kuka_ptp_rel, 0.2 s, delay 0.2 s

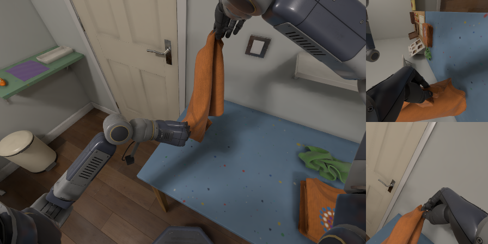R joints 26 109 -62 93 51 -95 73, 570 -75 1292, 43 6 -90, 89 -19 41, 0, tips 12 41 125, 23 52 126, 2 48 125, -12 47 122, -28 49 109. L joints 54 38 -76 116 69 -61 -93, 448 10 1004, 73 -36 -58, 44 90 0, 0, tips 15 -38 125, 16 -52 126, 6 -45 63, -10 -43 56, -22 -41 51. Torso joints 602. Base. Camera 111 3 1459, 64 2 -77, 4 -100 0

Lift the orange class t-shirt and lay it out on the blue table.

R: PTP_REL {A1 0.16, A2 -1.04, A3 -0.03, A4 -2.58, A5 0.46, A6 4.70, A7 -6.46}
L: PTP_REL {A1 -0.80, A2 3.03, A3 2.52, A4 1.81, A5 1.60, A6 -2.62, A7 3.75}
